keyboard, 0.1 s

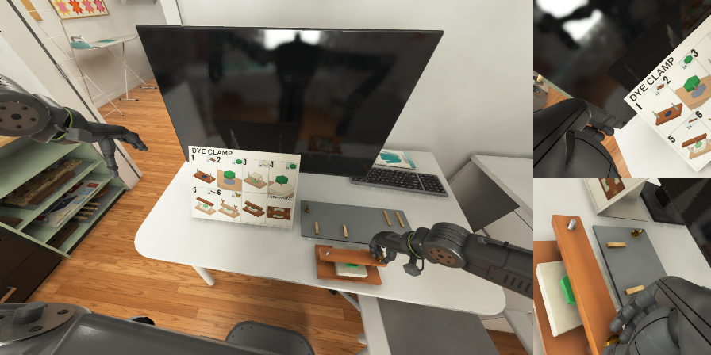R 344 557 204, 10 98 -20, -42 22 88, 11, tips 12 26 105, 18 51 105, 4 47 103, -10 53 103, -23 54 92. L -334 281 334, 0 100 0, -17 0 -99, 81, tips 13 10 103, 18 -89 104, 3 -90 105, -11 -90 102, -24 -88 86. Base. Camera 663, 0 72 70, 100 0 0

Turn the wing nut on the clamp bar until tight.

R> w2 e11 z4 middle 0 1 0
